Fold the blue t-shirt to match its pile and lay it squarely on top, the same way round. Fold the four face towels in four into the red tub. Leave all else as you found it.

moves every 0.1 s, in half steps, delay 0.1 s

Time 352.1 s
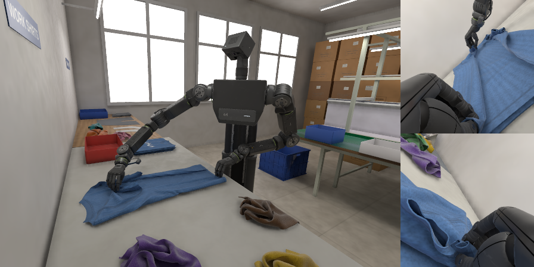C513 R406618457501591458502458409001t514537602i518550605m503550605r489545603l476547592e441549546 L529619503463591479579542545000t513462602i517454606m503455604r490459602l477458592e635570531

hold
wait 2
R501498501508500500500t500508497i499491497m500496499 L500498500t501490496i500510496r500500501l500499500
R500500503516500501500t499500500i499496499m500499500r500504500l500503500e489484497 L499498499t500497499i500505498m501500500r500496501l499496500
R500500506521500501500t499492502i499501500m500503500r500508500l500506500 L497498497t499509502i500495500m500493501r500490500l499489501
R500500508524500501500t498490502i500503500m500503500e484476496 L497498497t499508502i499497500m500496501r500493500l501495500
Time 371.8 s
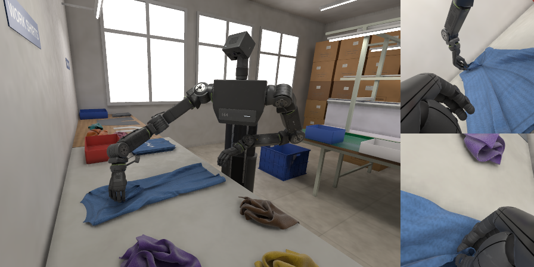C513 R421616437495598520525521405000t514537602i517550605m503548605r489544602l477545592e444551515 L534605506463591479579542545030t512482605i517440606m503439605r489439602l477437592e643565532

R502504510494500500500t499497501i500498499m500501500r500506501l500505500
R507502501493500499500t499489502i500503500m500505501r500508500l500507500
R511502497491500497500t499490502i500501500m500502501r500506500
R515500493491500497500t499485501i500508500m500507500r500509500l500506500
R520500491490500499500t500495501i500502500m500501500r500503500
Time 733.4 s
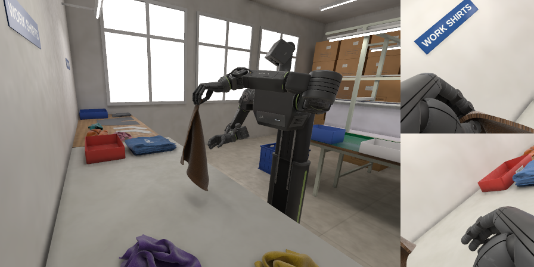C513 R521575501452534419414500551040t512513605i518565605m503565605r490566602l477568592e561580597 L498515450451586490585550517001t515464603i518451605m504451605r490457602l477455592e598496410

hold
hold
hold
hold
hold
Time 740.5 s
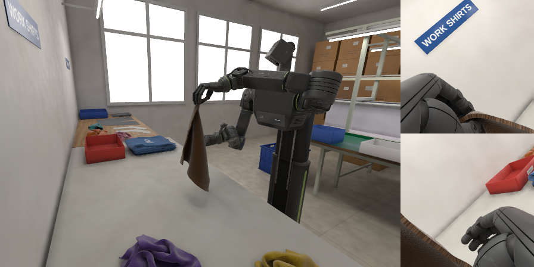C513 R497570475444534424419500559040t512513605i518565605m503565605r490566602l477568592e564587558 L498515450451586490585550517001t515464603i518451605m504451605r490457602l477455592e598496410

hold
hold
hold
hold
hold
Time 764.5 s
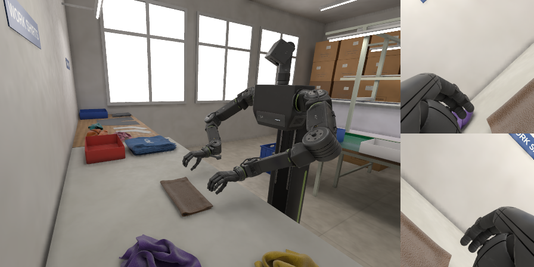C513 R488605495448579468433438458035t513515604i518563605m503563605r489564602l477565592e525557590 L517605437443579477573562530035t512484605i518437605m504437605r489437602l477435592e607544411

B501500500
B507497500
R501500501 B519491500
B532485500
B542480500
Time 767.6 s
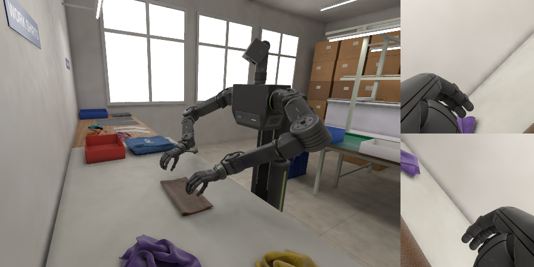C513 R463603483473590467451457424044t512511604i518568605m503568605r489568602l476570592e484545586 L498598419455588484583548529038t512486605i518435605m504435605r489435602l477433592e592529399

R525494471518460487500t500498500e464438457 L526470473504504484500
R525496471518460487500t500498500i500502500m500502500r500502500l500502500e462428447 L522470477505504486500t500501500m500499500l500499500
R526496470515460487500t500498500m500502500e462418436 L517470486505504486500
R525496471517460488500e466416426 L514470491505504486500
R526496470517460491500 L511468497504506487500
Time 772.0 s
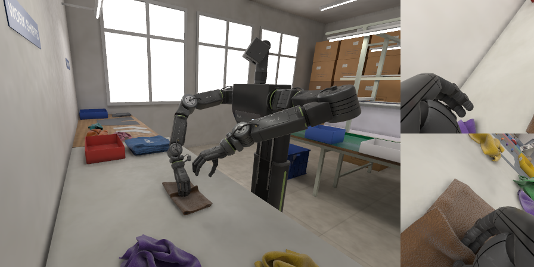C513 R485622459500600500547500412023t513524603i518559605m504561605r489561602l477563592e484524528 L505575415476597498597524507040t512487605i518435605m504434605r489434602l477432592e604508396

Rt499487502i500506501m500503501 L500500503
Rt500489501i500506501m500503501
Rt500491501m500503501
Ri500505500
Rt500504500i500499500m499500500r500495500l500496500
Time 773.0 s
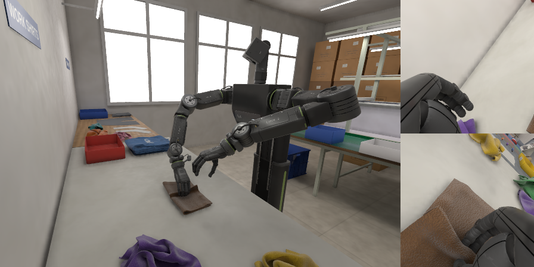C513 R485622459500600500547500412011t514533601i518555604m503558604r489556602l477558592e484524528 L505575415476597498597524507040t512487605i518435605m504434605r489434602l477432592e604508396

Ri500492499l500497500
Rt501508497i500492498m500495499r500497500l500497500
Rt501509497i499492498m500495500r500498500l500497500
Rt501510497i499492498m500495500r500497500
Ri499492498l500498500
Rt501511496i500491498m500494499r500497500l500498500
Rt502512495l500498500
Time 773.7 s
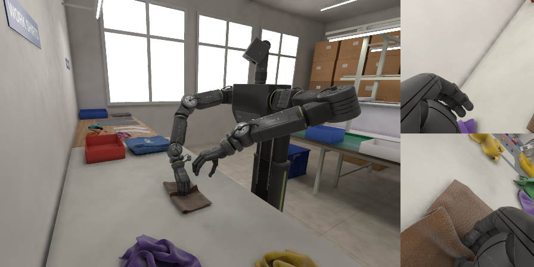C513 R485622459500600500547500412008t513533602i518552605m503554605r489550603l477551592e484524528 L505575415476597498597524507040t512487605i518435605m504434605r489434602l477432592e604508396

Ri500490497l500498500
Rm501494498r500498499
Rt501513495l500499500
Rl500499500
Ri499490497
Rt502513495r500498500l500499500
hold
R500494503t502514495m500494499
R500480503e494490506
R499466504i500490496l500499500e490478510
R500456503i500489496m500493498r500498500e489472512
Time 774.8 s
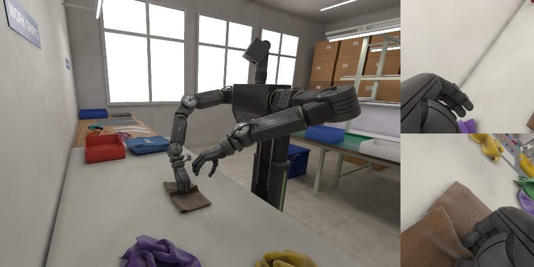C513 R485620459500600500547500412007t512533603i517552605m504553605r489548602l477549592e483523529 L505575415476597498597524507040t512487605i518435605m504434605r489434602l477432592e604508396

R501450501t502514494e489468517
R501448501l500499500e490466516
R502448504t502515494e490468513
R500446503e490470516
R500444503e490468516
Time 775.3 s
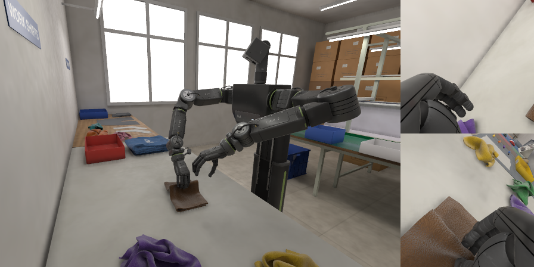C513 R485609459500600500547500412006t512533603i517551605m503553605r489547603l477548592e481515532 L505575415476597498597524507040t512487605i518435605m504434605r489434602l477432592e604508396

R500444503e493466516
R501442501e493468516 L502498504
R502440504e493468516
R503438503e493470519
R503438503e497464511
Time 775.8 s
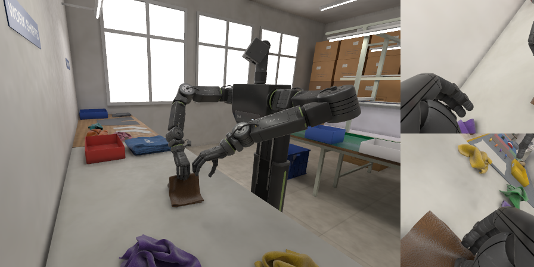C513 R485599459500600500547500412006t512533603i517551605m503553605r489547603l477548592e480508536 L505575415476597498597524507040t512487605i518435605m504434605r489434602l477432592e604508396

R500438503e500460511
R500434503e502456510
R500432503
R503432503
R503442503
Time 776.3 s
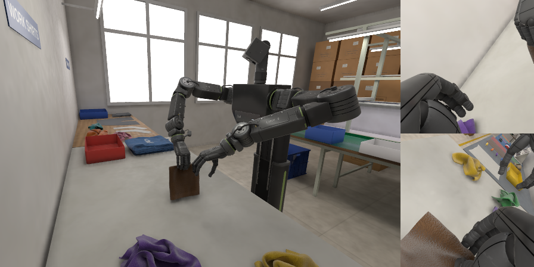C513 R485585459500600500547500412006t512533603i517551605m503553605r489547603l477548592e480498539 L505575415476597498597524507040t512487605i518435605m504434605r489434602l477432592e604508396

hold
R500482503
hold
hold
hold
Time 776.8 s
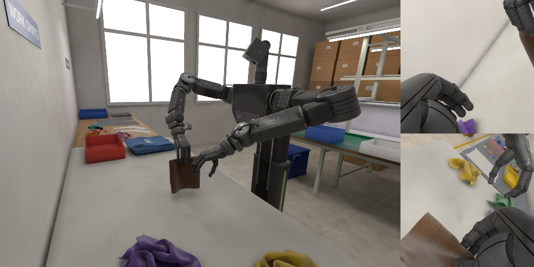C513 R485580459500600500547500412006t512533603i517551605m503553605r489547603l477548592e480495539 L505575415476597498597524507040t512487605i518435605m504434605r489434602l477432592e604508396

hold
hold
hold
hold
R502500504
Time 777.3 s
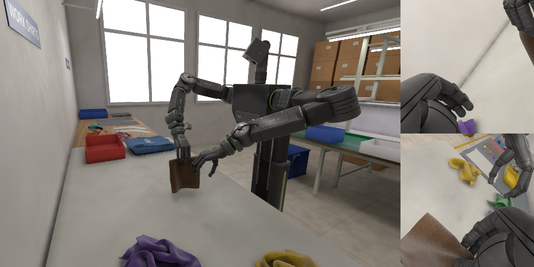C513 R485580459500600500547500412006t512533603i517551605m503553605r489547603l477548592e480495539 L505575415476597498597524507040t512487605i518435605m504434605r489434602l477432592e604508396

hold
hold
hold
hold
hold
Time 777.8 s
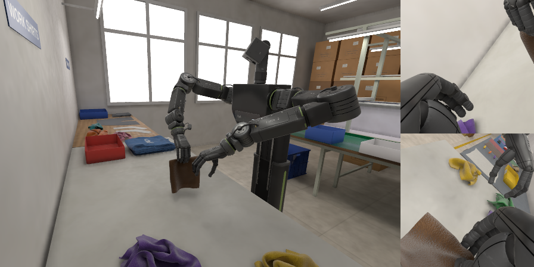C513 R485580459500600500547500412006t512533603i517551605m503553605r489547603l477548592e480495540 L505575415476597498597524507040t512487605i518435605m504434605r489434602l477432592e604508396

hold
hold
hold
hold
hold
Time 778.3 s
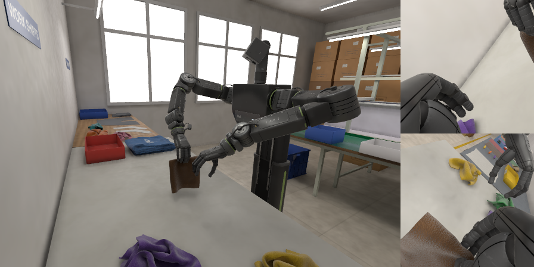C513 R485580459500600500547500412006t512533603i517551605m503553605r489547603l477548592e480495540 L505575415476597498597524507040t512487605i518435605m504434605r489434602l477432592e604508396

hold
hold
hold
hold
hold
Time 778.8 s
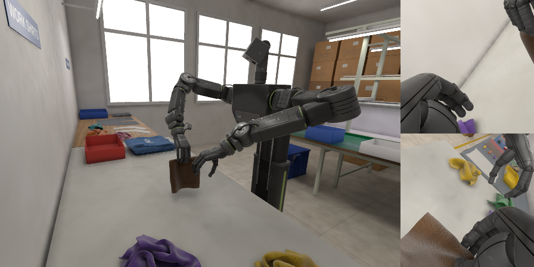C513 R485580459500600500547500412006t512533603i517551605m503553605r489547603l477548592e480495540 L505575415476597498597524507040t512487605i518435605m504434605r489434602l477432592e604508396

hold
hold
hold
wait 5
R497496503
R483494500497510500500 L497498500500504503500
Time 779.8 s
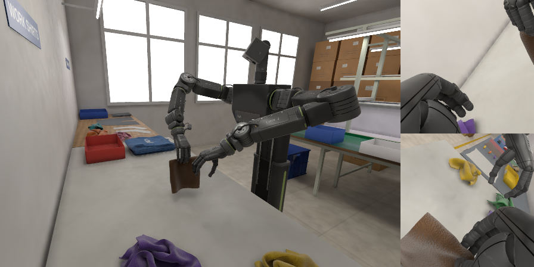C513 R485580459500600500547500412006t512533603i517551605m503553605r489547603l477548592e480495540 L505575415476597498597524507040t512487605i518435605m504434605r489434602l477432592e604508396

R467490499493520499500 L491500497500508506500e494508500
R456488500490530499500 L487500496500514506500e492510500
R451488502487534499500 L484500496500516506500e489510500
R451488505489534500500 L484500496500516506500e486506500
R451488508489534500500 L484502499500514506500e480498500
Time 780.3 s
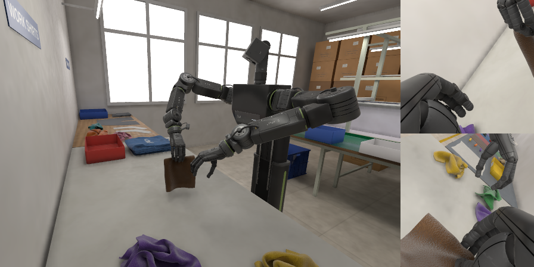C513 R476579459500600494530494405006t512533603i517551605m503553605r489547603l477548592e479495543 L503576414473596501596527499040t512487605i518435605m504434605r489434602l477432592e603509396

R454488511489532500500 L486502500500514506500
R456486514487534499500 L486502500500516506500
R458488518487534499500 L484502502502516507500
R461486521489534500500 L484502502500516508500
R464486523490534499500 L483504503502514507500
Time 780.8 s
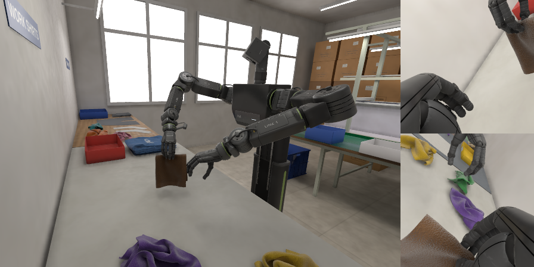C513 R467576461499599486507486401006t511534602i517551605m503553605r489547603l477548592e478493548 L499576414469595505594531489040t512487605i518435605m504434605r489434602l477432592e600508396

R467486526489532500500i500489496 L484504502500514506500
R468488530490534499500 L486504503500514506500
R470488532489532500500r501498499 L485502505500516506500
R472488535490534499500 L486502506499516507500
R475486537490532499500l500499500 L486502506500516506500
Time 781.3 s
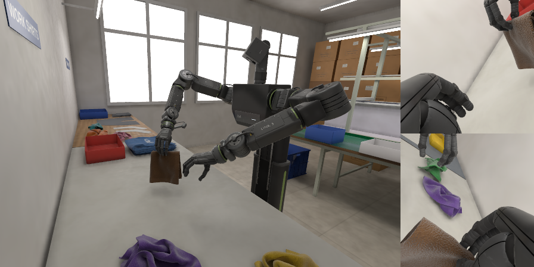C513 R461574465496598480486480403005t511534602i518551605m503552605r489547603l477548592e478489554 L496577414466594508591535480040t512487605i518435605m504434605r489434602l477432592e594506397

R478486540493532499500 L485504507502516507500
R480486541496530499500e503484528 L485504507503514508500
R483486544500528500500e502488532 L485504510503514508500
R484488548501528499500e501492537 L483506512503514508500
R486488553504528498500e501494540 L483506514504516507500
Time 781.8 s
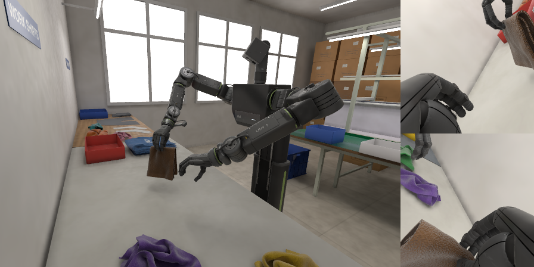C513 R456572473492597478465476409005t510534602i518551605m503552605r490547603l477547592e479485560 L492578415462592513587540471040t512487605i518435605m504434605r489434602l477432592e589506397

R487488557504528498500e502492544 L481506517504516507500
R487486560504528498500e504494548 L481506517504516507500
R489486564503528497500m500493497e504494551 L481508520503514508500e470522505
R492486567503528497500e505498555 L479508522503514508500e473528505
R493486571503528497500e507500559 L478508523503514508500e473530505
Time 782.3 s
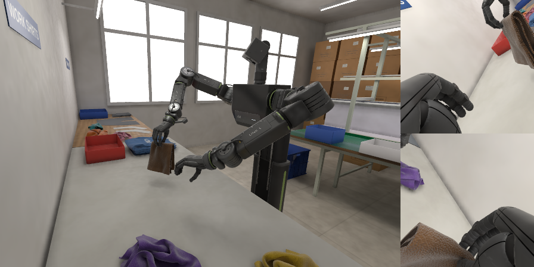C513 R453569486489598482446479419005t510534602i519550605m503552605r490547602l477547592e480484571 L488580419459589521580546462040t512487605i518435605m504434605r489434602l477432592e584509399

R494488572503528497500t505515494i499489497e508504563 L476508525504516507500e470532508
R495486575503526497500e511506569 L477508527504516507500e468530511
R497488581503526497500e514510572 L475508529504516507500e465528511
R499486582504528498500i498489496r500497500l500499500e517514577 L475510532504514510500e462524514
R502486588504528498500t505516494e520518580 L475510532504514510500e461524512
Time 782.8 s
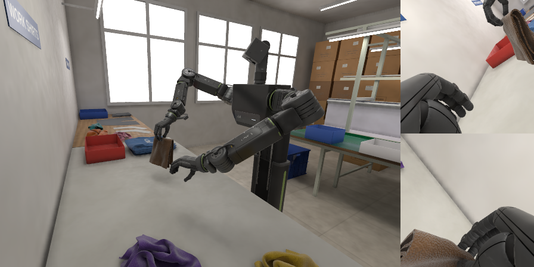C513 R452566502488598486431481430005t509533603i519549605m503551605r490547603l477547592e482486587 L482582425457586528573551455040t512487605i518435605m504434605r489434602l477432592e578514400

R503486589503528500500e524528587 L474510533503514508500e459524516
R506486592501528499500e530542593 L474510533504514507500
R508488593503528497500m501493498e536554598 L474510536504516507500
R509486597503528497500i500489496e546566605 L475510537504516507500
R511486596504526498500e550570595 L475510534503514508500
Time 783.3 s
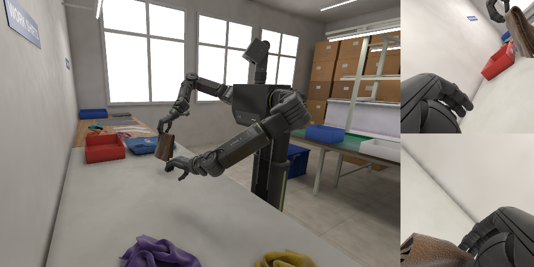C513 R452564520486599490418483445004t508533603i518549605m504551606r489546603l477546592e489495607 L476584432456583535565556449040t512487605i518435605m504434605r489434602l477432592e570519404

R509490572t506517493i499489496m500493497e541554570 L484508526503510506500
R506494539503510500500r500497499l500499500
hold
R503498500i499489496
hold
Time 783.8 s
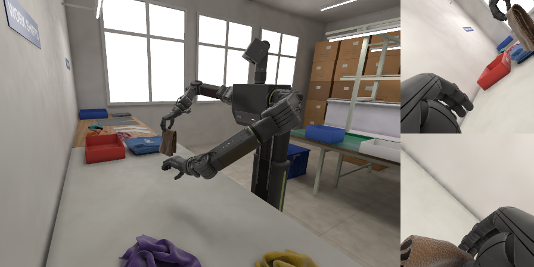C513 R453563529486599492414484451004t508533603i517549605m504551606r489546603l477545592e495502616 L474585435456581538562558447040t512487605i518435605m504434605r489434602l477432592e566521406

Rm500493497
hold
hold
R504498498 L504498498
L504498498
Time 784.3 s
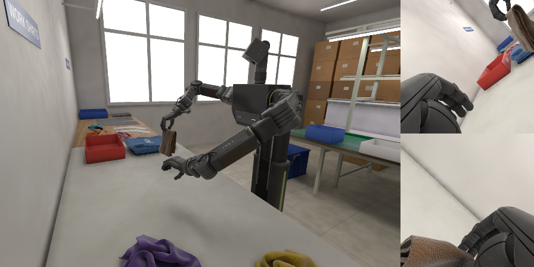C513 R453563529486599492414484451004t508533603i517549605m503551605r489546603l477545592e495502616 L474585435456581538562559447040t512487605i518435605m504434605r489434602l477432592e567521406

hold
hold
hold
hold
hold
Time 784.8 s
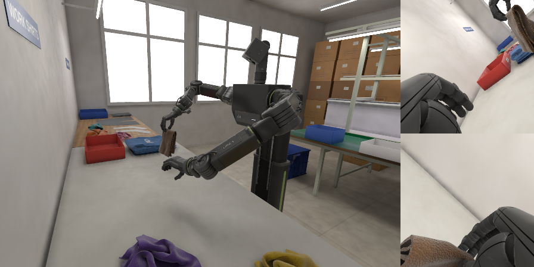C513 R453563529486599493414484451004t508533603i517549605m503551605r489546603l477545592e494502615 L474585435456581538562559447040t512487605i518435605m504434605r489434602l477432592e567521406

hold
B501497500
B502491500
B504483500
B506476500
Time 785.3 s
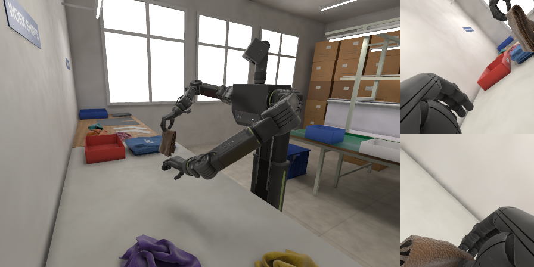C513 R452563530486599493414484451004t508533603i517549605m503551605r489546603l477545592e492502618 L473585436456581539562559448040t512487605i518435605m504434605r489434602l477432592e564521408

B508469500
B510463500
B511458500
B512453500
B513447500
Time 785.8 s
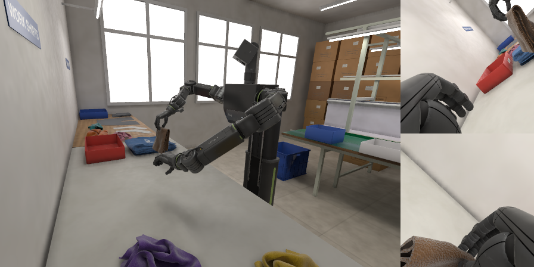C513 R439563544486599493414484451004t508533603i517549605m503551605r489546603l477545592e478502632 L460585450456581538562559447040t512487605i518435605m504434605r489434602l477432592e550521423

B515442500
B516439500
B517436500
B517433500
B518431500
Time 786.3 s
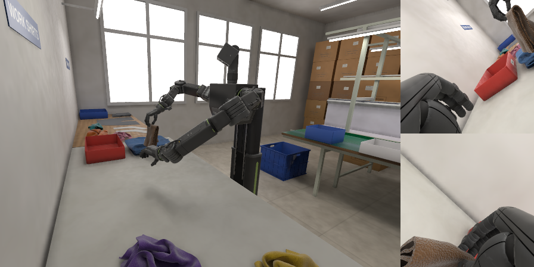C513 R416563567486599493414484451004t508533603i517549605m503551605r489546603l477545592e455502656 L437585473456581538562559447040t512487605i518435605m504434605r489434602l477432592e527521447

B518430500
B518429500
B518430501
B518431501
B518432500
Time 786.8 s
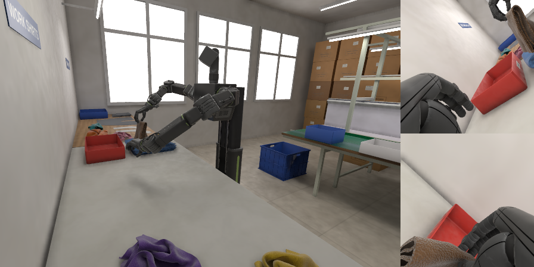C513 R390563594486599492414484451004t508533603i517549605m503551605r489546603l477545592e428502683 L411585500456581538562558447040t512487605i518435605m504434605r489434602l477432592e501521474

L504498498 B517434500
B516438500
B515442500
B514446500
B513450500
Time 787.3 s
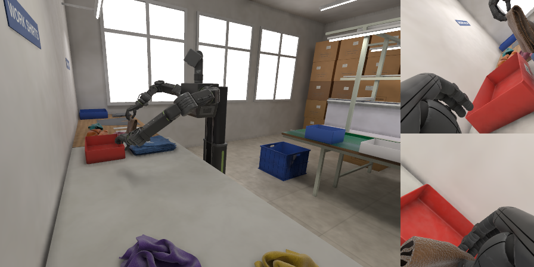C513 R364563621486599492414484451004t508533603i517549605m503551605r489546603l477545592e405502707 L385585526456581538562558447040t512487605i518435605m504434605r489434602l477432592e478521497

B511456500
B510462500
B508468500
B507474500
B505481500
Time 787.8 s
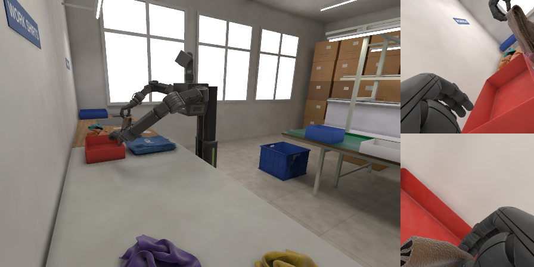C513 R351563634486599492414484451004t508533603i517549605m503551605r489546603l477545592e392502721 L373585540456581538562558447040t512487605i518435605m504434605r489434602l477432592e465521511

B503489500
B501495500
hold
hold
hold
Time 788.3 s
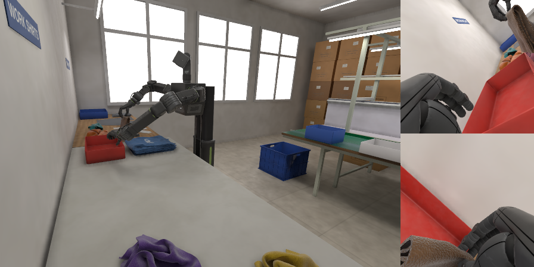C513 R349563637486599492414484451004t508533603i517549605m503551605r489546603l477545592e389502723 L370585542456581538562559448040t512487605i518435605m504434605r489434602l477432592e462521513

hold
hold
hold
hold
hold
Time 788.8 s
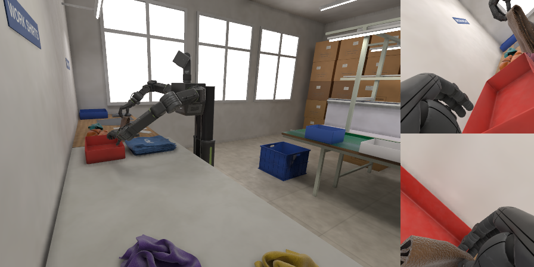C513 R348563637486599492414484451004t508533603i517549605m503551605r489546603l477545592e390502723 L370585543456581538562558448040t512487605i518435605m504434605r489434602l477432592e462521513

hold
hold
hold
hold
hold
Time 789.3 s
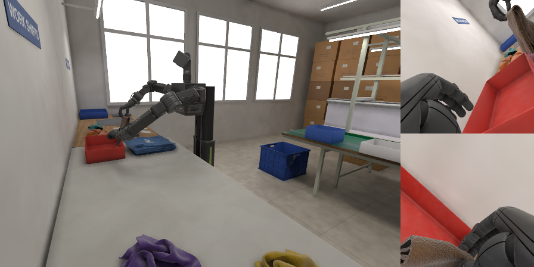C513 R348563637486599492414484451004t508533603i517549605m503551605r489546603l477545592e390502723 L370585543456581538562558448040t512487605i518435605m504434605r489434602l477432592e462521513

hold
hold
hold
hold
hold
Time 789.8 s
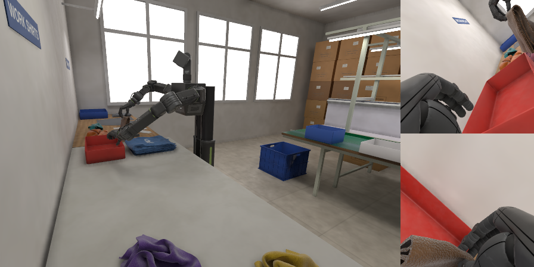C513 R348563637486599492414484451004t508533603i517549605m503551605r489546603l477545592e390502723 L370585543456581538562559448040t512487605i518435605m504434605r489434602l477432592e462521513

hold
hold
hold
hold
hold
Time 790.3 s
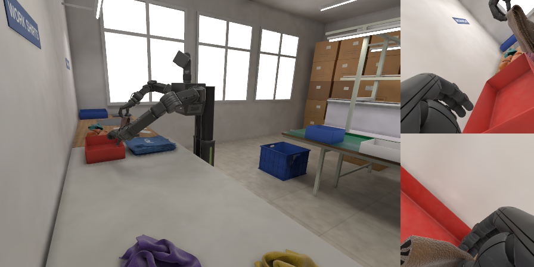C513 R348563637486599492414484451004t508533603i517549605m503551605r489546603l477545592e390502723 L370585543456581538562559448040t512487605i518435605m504434605r489434602l477432592e462521513

hold
hold
R506510506
R507522510e502522504
R509532511e502530507
R506536511e502534507
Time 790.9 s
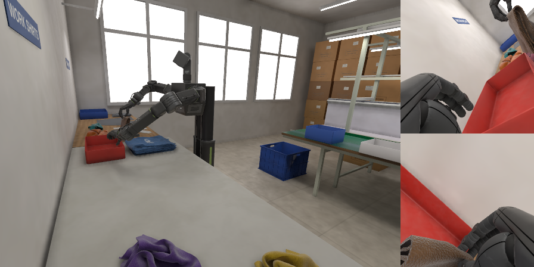C513 R349566638486599493414484451004t508533603i517549605m503551605r489546603l477545592e390504724 L370585543456581538562559448040t512487605i518435605m504434605r489434602l477432592e462521513

R503538506499500499500e497528503
R500540503500500497500e493522496
R499540499e488522489
R497540497501500499500e486520483
R491538495501500499500e484520485
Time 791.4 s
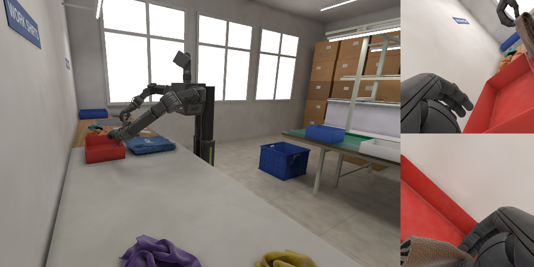C513 R349573638488599492414485451004t508533603i517549605m503551605r489546603l477545592e389509724 L370585543456581538562558448040t512487605i518435605m504434605r489434602l477432592e462521513

R487538490501500499500e480520481
R481538488
R476538485501500499500
R473536482
R470534482501500499500
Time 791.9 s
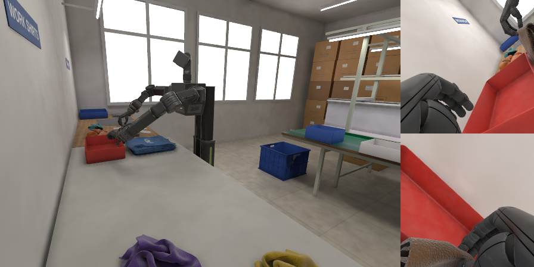C513 R344582636489599494414487451004t508533603i517549605m503551605r489546603l477545592e385512719 L370585543456581538562558448040t512487605i518435605m504434605r489434602l477432592e462521513

R473532482501500499500
R474528484
R476526485501500496500
R476522485i500489496
R476522485501500496500
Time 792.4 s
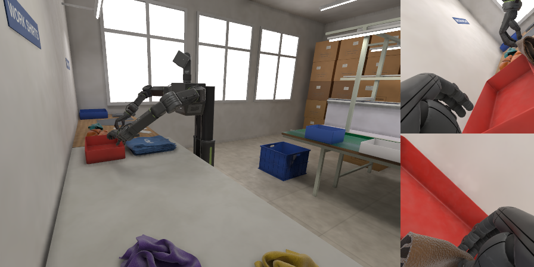C513 R339589632491599495414490451004t508533603i518548605m503551605r489545603l477545592e380514712 L370585543456581538562558448040t512487605i518435605m504434605r489434602l477432592e462521513

R476522485
R474522484503500497500
R471522484t506518493e479500461
R471522484503500497500
R470522482
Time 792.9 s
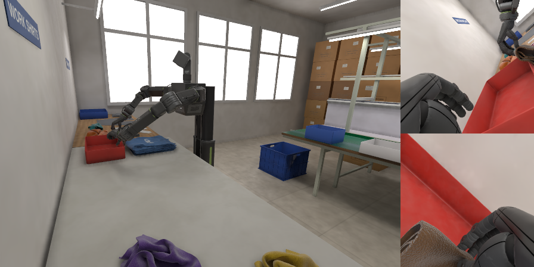C513 R333593629493600496414492450004t509533603i519548605m503551605r489545603l477545592e377514706 L370585543456581538562558448040t512487605i518435605m504434605r489434602l477432592e462521513

R470522482503502497500m500492497
R470524482i498488495
R473526482503500497500l500499500
R474530484501500496500r500497499
R476532485
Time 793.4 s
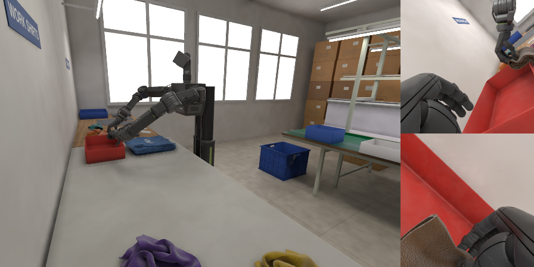C513 R327598626496600498413495451004t508533603i518548605m503550606r489545603l477545592e374516698 L370585543456581538562558448040t512487605i518435605m504434605r489434602l477432592e462521513

R476534485501500499500
R476534485501500499500
R476534485503500497500
R476532485
R476530485m501493497e495530462
